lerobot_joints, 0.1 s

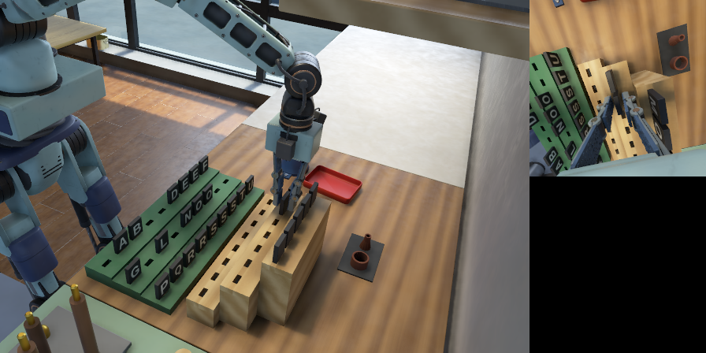R joints 8 59 27 71 -27 57 -66, 641 82 136, -1 1 -100, 100 0 -1, 22. Torso joints 428. Base. Camera 868 -623 714, -30 76 -58, 91 42 7
{"j1.pos": 7.7, "j2.pos": 58.8, "j3.pos": 27.3, "j4.pos": 71.0, "j5.pos": -27.5, "j6.pos": 56.9, "j7.pos": -66.5, "grip.pos": 16, "t1.pos": 428.1, "forward.pos": 0.0, "left.pos": 0.0, "turn_left.pos": 0.0}

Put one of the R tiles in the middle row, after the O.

{"j1.pos": 8.1, "j2.pos": 57.3, "j3.pos": 27.7, "j4.pos": 71.2, "j5.pos": -27.0, "j6.pos": 58.2, "j7.pos": -66.8, "grip.pos": 16, "t1.pos": 428.2, "forward.pos": 0.0, "left.pos": 0.0, "turn_left.pos": 0.0}
